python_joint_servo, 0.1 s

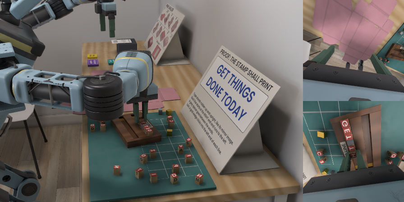R joints 124 53 -92 109 -89 89 -32, 499 -262 56, 1 0 -100, -100 4 -1, 17. L joints 136 26 -72 87 102 -115 65, 520 137 273, 0 0 -100, 0 -100 0, 110. Torso joints 328. Base. Camera 74 -1271 620, 38 83 -41, 91 -42 1
right.servo_j([2.173, 0.928, -1.607, 1.909, -1.560, 1.553, -0.553])
right.gripper.move(0.017)
left.servo_j([2.382, 0.461, -1.251, 1.511, 1.787, -2.004, 1.134])
left.gripper.move(0.110)
torso.move(0.328)
base.move(0.000, 0.000, 0.000)

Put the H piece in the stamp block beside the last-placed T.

right.servo_j([2.161, 0.934, -1.611, 1.910, -1.571, 1.543, -0.557])
right.gripper.move(0.014)
